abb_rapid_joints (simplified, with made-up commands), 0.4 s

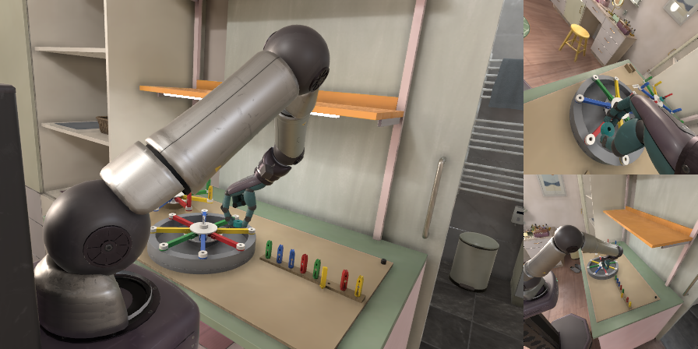R joints 28 51 41 85 7 60 -105, 533 94 127, -1 1 -100, -24 97 1, 20, tips 16 27 124, 24 62 125, 6 63 125, -10 42 56, -22 42 51. Torso joints 726. Base. Camera -179 -339 483, 86 45 -26, 48 -87 8
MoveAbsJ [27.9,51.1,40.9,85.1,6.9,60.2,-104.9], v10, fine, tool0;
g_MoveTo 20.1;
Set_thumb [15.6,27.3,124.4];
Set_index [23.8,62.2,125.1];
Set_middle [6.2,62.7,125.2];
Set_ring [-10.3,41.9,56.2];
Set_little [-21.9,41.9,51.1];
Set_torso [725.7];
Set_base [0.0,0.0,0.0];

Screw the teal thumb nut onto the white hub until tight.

MoveAbsJ [11.2,58.1,42.1,71.6,2.0,67.1,-103.1], v300, fine, tool0;
g_MoveTo 5.1;
Set_thumb [15.6,47.3,118.4];
Set_index [21.8,54.2,122.1];
Set_middle [6.2,51.7,120.3];
Set_ring [-10.7,42.0,55.9];
Set_little [-21.4,41.4,51.6];
